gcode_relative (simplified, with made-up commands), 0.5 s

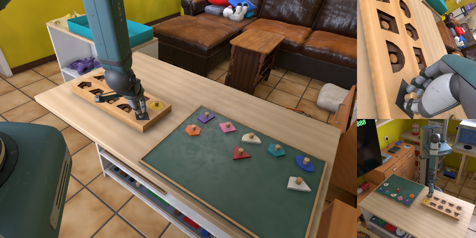R 509 -227 51, -4 -20 -98, 98 -20 0, 10, tips 15 35 125, 24 60 126, 6 60 125. Base. Camera -133 -208 559, 74 -18 -64, -20 -98 5

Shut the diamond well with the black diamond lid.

G91 G1 X0.0 Y0.0 Z0.0 A0.0 B0.0 C0.0 S25.4
M100 (thumb) -0.3 -7.1 0.3
M100 (index) -0.1 9.3 -0.5
M100 (middle) 0.0 5.6 0.2
